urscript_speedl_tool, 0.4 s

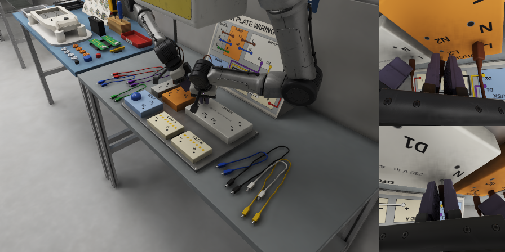R 52 639 987, 9 89 46, -98 0 20, 11. L -15 627 1062, 47 88 -1, 2 0 100, 11. Base. Camera 714, -1 62 79, 100 1 0

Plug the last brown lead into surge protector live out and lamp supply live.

speedl(in_tool([0.015, 0.000, -0.002, 0.00, 0.00, 0.00]), a=5) # right
rq_move(255) # right
speedl(in_tool([0.000, 0.000, 0.000, 0.00, 0.00, 0.00]), a=5) # left
rq_move(255) # left
set_base([0.000, 0.000, 0.000])
